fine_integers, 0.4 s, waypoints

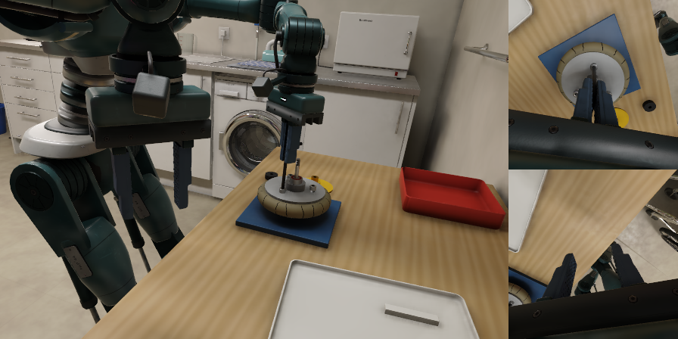R 307 -410 182, 0 0 -100, -77 -64 1, 49. L 431 -102 142, -1 -1 -100, -64 77 0, 5. Base. Camera 463 -737 371, -14 91 -38, 98 17 6
30688,-41017,18243,28373,-13385,-46,4866,43148,-10223,14196,10732,-29427,81,533,0,0,0

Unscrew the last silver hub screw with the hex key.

30694,-41026,18238,28373,-13387,-44,4866,42902,-10090,14404,19187,-24762,60,3,7,1,-2
